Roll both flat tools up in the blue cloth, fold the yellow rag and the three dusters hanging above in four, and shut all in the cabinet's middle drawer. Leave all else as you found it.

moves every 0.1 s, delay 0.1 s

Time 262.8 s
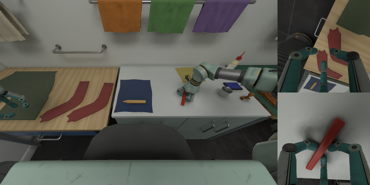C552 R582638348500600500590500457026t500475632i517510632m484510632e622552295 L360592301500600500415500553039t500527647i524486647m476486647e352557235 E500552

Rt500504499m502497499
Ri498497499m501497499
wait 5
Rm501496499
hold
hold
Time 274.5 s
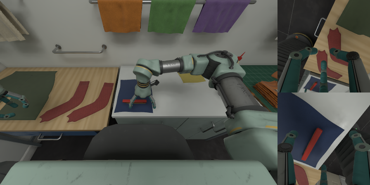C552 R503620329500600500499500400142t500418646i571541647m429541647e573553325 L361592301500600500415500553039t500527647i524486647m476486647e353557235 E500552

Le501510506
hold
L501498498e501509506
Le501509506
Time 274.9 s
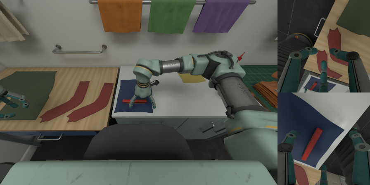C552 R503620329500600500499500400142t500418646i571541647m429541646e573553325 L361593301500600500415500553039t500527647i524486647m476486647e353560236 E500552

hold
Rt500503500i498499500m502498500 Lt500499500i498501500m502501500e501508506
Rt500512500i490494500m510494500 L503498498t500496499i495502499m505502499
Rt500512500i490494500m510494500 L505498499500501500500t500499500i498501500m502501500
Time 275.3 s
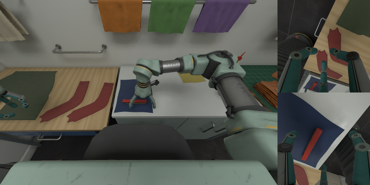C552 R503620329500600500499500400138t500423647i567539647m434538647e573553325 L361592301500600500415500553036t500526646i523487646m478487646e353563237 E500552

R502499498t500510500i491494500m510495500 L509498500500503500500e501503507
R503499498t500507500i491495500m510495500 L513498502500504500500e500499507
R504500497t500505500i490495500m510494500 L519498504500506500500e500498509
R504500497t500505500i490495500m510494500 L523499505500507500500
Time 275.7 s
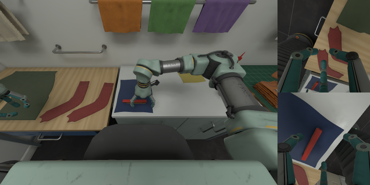C552 R504620329500600500499500400110t500435647i554531647m447531647e574553325 L364592302500600500418500557035t500526647i522487647m478487647e353563239 E500552

R504499496t500506500i490494500m510494500 L527499506500509500500
R505499496t500508500i490494500m510494500 L530500507500510500500
R505500496t500508500i490494500m510494500 L531501507500510500500
R505500496500499500500t500509500i490494500m510494500 L530501507501510500500e500485513
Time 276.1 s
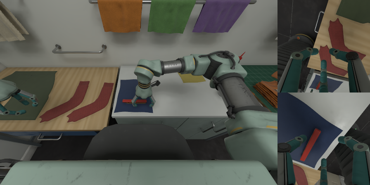C552 R505620328500600500499500400086t500444647i542524647m459524647e575553324 L373593305500600500424500565035t500526647i522487647m478487647e353559243 E500552

R504500496t500509500i490494500m510494500 L529502506501509500500e501491515
R504500496t500508500i489494500m511494500 L529502506501509500500
R504500496t500511500i489494500m511494500 L531503506500510499500
R505501496t500512500i490494500m509495500 L533503507500511499500
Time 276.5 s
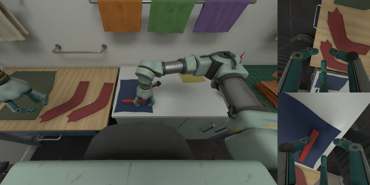C552 R506620327500600500500500400059t500455647i529517647m471517647e576553324 L382593307500600500431500573035t500526647i522487647m478487647e353557248 E500552

R505501495t500512500i495497500m505497500 L535504508500512500500
R505501495t500513500i496498500m503498500 L535504509500512500500
R505501496t500503499i495497498m505497498 L535504508500512500500
R505501496t500510496i485491493m515491493 L535504508500512500500
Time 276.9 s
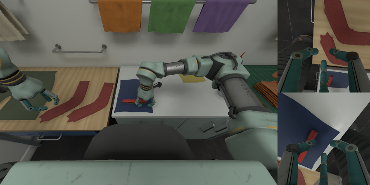C552 R507621326500600500500500400041t500469647i523514647m477513647e577554324 L392595310500600500440500580035t500526647i522487647m478487647e355562255 E500552

R504501496t500503499i497498499m503498499 L535505507500512500500
R504501496t500510498i492495497m508495497 L535505507500512500500
R504502496t500499502i508504503m492505503 L535506506500511500500
R504502497t500499502 L535506506500512500500
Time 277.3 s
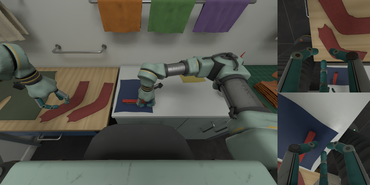C552 R508622324500600500500500400023t500477645i515509644m485508644e578555323 L405597313500600500453500588035t500526647i522487647m478487647e359566267 E500552

R504502497 L535506505500511500500
R504501497 L535506505500511500500
R504501496 L535506505500510500500
R503501496500499500500 L535506505500509500500
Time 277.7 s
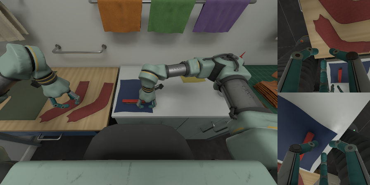C552 R509623324500600500500500400036t500474647i522512646m478513646e579555323 L416600315500600500464500593035t500526647i522487647m478487647e364569277 E500552

R503502497 L535507505500508500500e520513530
R503502497 L536508504500507500500e524515531
R503502497 L537509505500507499500e525516530
R503502497 L537510504500507499500
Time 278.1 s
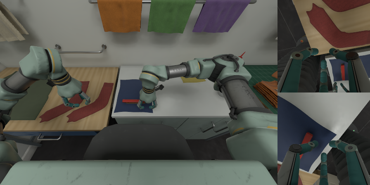C552 R510624323500600500501500400036t500474647i522513646m478513646e579556323 L425602317500600500472500596035t500526647i522487647m478487647e369571284 E500552

R503502497 L537511505501507500500
R503502497 L537512504501507500500
R503502498 L537513504501506500500
R503503498 L536514503500506500500
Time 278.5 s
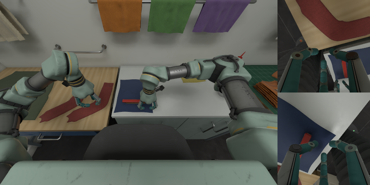C552 R510625322500600500501500400036t500474647i522513646m478513646e580556322 L437606319500600500479500598035t500526647i522487647m478487647e377575293 E500552

R503503498 L535515503500507500500
R502503497 L534515503500507500500
R502503498 L534516503500507500500e532522517
R502503498 L532517503500507500500
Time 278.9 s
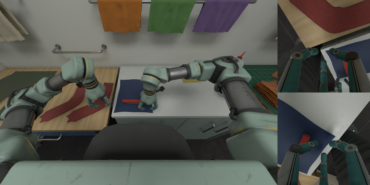C552 R511626322500600500501500400036t500474647i522513646m478513646e580557322 L450612320500600500488500599035t500526647i522487647m478487647e388581302 E500552

R502503498 L531518502500507500500
R502503498 L528518502500507500500
R501503498 L525518501501506499500e521518505
R501504498 L522518500501505499500e518516503
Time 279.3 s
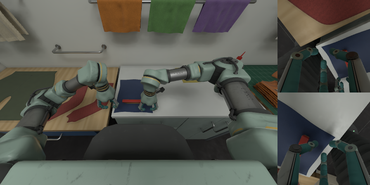C552 R512628322500600500501500400036t500474647i522513646m478513646e581558322 L459619321500600500495500600035t500526647i522487647m478487647e397588305 E500552

R501503498 L519518500501504499500e515513502
R501503498 L516518500500503500500e513512501
R501502499 L513518500e511511500
R501502499 L511516499e508511499
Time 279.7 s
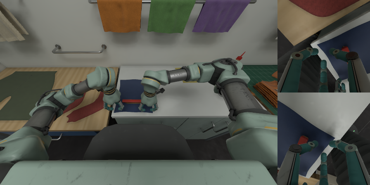C552 R512629321500600500501500400036t500474647i522513646m478513646e581559322 L464625321500600500499500600035t500526647i522487647m478487647e401592305 E500552

R500502499 L508514499e506510498
L506510499e504507498
R500500499 L504507499e504504499
hold
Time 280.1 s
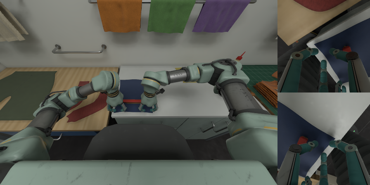C552 R512630321500600500501500400036t500474647i522513646m478513646e581560322 L466629321500600500499500600035t500526647i522487647m478487647e402593305 E500552

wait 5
L500499500
hold
hold
hold
R500500499 L500500499
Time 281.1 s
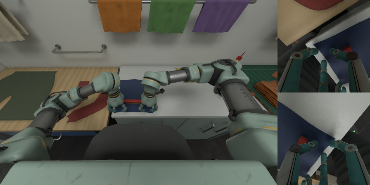C552 R512630322500600500501500400036t500474647i522513646m478513646e581560322 L467630322500600500499500600035t500526647i522487647m478487647e403594305 E500552

R500502499 L500501499e499500499
R500504498 L500503499e498499499
R500505498 L500504499e498499499
R500505499 L500504499e498500499
R501504499 L500505499e498501499
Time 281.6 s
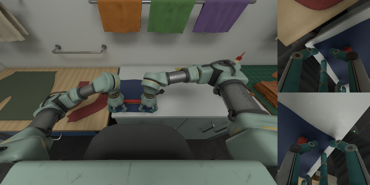C552 R512632321500600500501500400036t500474647i522513646m478513646e581561322 L467631322500600500499500600035t500526647i522487647m478487647e402594305 E500552

R501504499 L500504499e498501499
R501504499 L500505499e499501499
R500504499 L500504499e499501499
R500503499 L500503499
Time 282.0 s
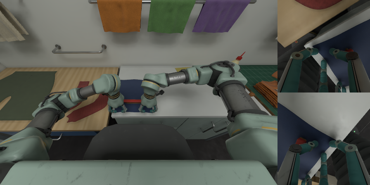C552 R512633321500600500501500400036t500474647i522513646m478513646e581562321 L467633322500600500499500600035t500526647i522487647m478487647e401594304 E500552

R500502499
Rm500500501 Li501499500
Lm499499500
Ri500501501
hold
Rm499500501 L501500499
Rt500505500i496498500m504497500 Lt500495500i497502500m504502500
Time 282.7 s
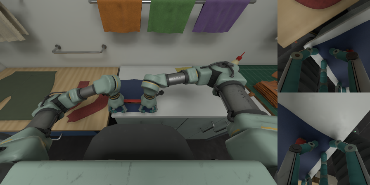C552 R512634322500600500501500400035t500474647i522513647m478513646e581562322 L467634322500600500499500600036t500526646i522487646m478487646e401594304 E500552

R500501500 L501500500
Rt500505500i496498500m504497500 Lt500495500i496502500m504503500
R500501501t500505500i496498500m504498500 L500500501t500496500i497502500m504503500
R501501502t500505500i496498500m504498500 L500500502t500496500i497502500m504503500
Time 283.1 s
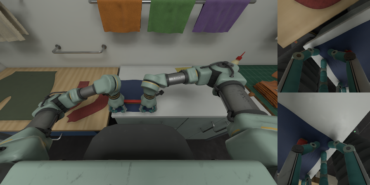C552 R512634322500600500501500400024t500480647i518510646m483510646e581562322 L467634322500600500499500600025t500520646i518489646m482489647e401594305 E500552

R501501502t500505500i496498500m504498500 L500500502t500496500i497502500m505503500
R501501502t500505500i496498500m504498500 L500500502t500496501i497502501m505503500
R501501502t500505500i497498500m504498500 L500500502t500496501i497502501m505503500
R501501502t500505500i497497500m504497500 L500500502t500495500i497502500m505503499
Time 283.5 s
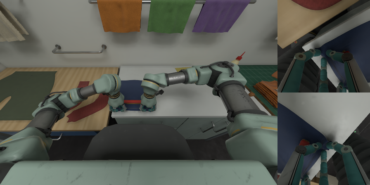C552 R512634323500600500501500400015t500486647i513508646m486508647e581562322 L467633323500600500499500600016t500515647i514491646m486492647e402594305 E500552

R501501502t500505500i497497500m504497500 L500500502t500494499i496503500m506503499
R501501502t500505500i496498500m504497500 L500500502t500494499i496503500
R501501502t500505500i496498500m505497500 L500500502t500495500m505503500
R501501502t500506500i496498500m505497500 L500500502t500495500i496503500
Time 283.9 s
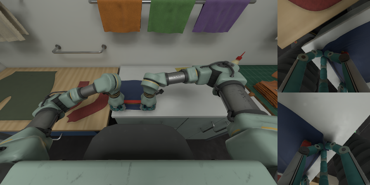C552 R512633324500600500501500400007t500491647i510506647m489507647e581562322 L467633324500600500499500600006t500510647i510494646m490494647e402593305 E500552

R501502502500500500500t500507499i495497500m501500499 L500500502t500495500i496503500
R501502501t500502499 Lt500493499i496503500m501502499
Rt500505498i496497498m504497498 Lt500498499i495503500
Rt500508496i493494495m509494496 Li495503499
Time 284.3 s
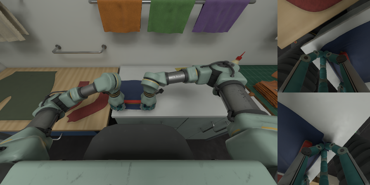C552 R512633325500600500501500400005t500493648i508507648m489507647e581562322 L467633325500600500499500600002t500507648i506496647m491492648e402593305 E500552

Rt500511494i489492492m513492493 Li494503499
Rt500511494 Lt500495498i496502498m506505497
Ri489491493 Lt500491496i492504495m510507494
Lt500489494i490506492m513508492
hold
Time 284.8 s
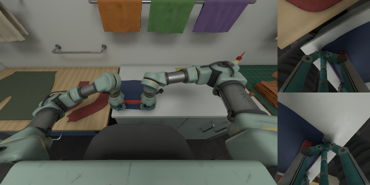C552 R512633325500600500501500400002t500494647i508507647m492506647e581562322 L467633325500600500499500600001t500507647i505497647m490493648e402593305 E500552

hold
Lt500490495
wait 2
R501500499t500514492i484488489m516489490 L501499499t500486492i484509489m518512489
R500498499t500518489i479485485m521487486 L501497499t500482490i480512485m523514485
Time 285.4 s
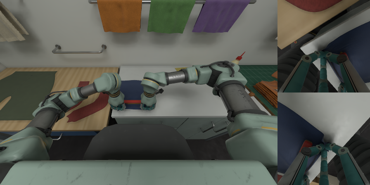C552 R512633325500600500501500400002t500494647i508507647m492506647e581562322 L467633325500600500499500600000t500507647i505497647m490493648e402593305 E500552

R500496500 L501495500t500481489m523515484
R499493501m520487485 L502492500
R499491501t500518489 L502491501
R498490501 L502490501
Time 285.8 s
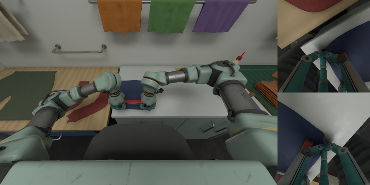C552 R511632325500600500501500400001t500494647i508507647m493506647e580561322 L467632325500600500499500600000t500506647i505497647m490493647e402592306 E500552

R499491502 L502490502
R499491503 L502491502
R499492504 L502491503
R499492504 L502492504
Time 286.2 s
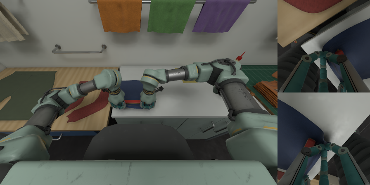C552 R511629326500600500501500400001t500494647i508507647m493506647e580559322 L468629326500600500499500600000t500506647i505497647m490493647e403589308 E500552

R499492505 L501492505
R499492505 L501493505
R500494505 L501494505
R500495504 L501495504
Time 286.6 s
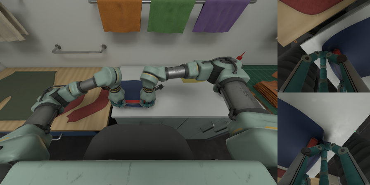C552 R510627328500600500501500400001t500494647i508507647m493506647e580558322 L468627328500600500499500600000t500506647i505497647m490493647e403587309 E500552

hold
hold
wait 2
R500498500 L500498500
R501498502 L499497502
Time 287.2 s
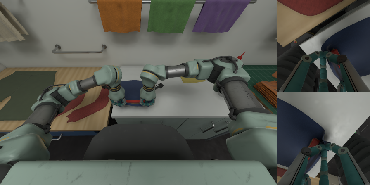C552 R510627329500600500501500400001t500494647i508507647m493506647e580557322 L468627329500600500499500600000t500506647i505497647m490493647e403587309 E500552

R501497504 L499496505
R502496506 L498496506
R502496507 L499496507
R502496508 L499496508
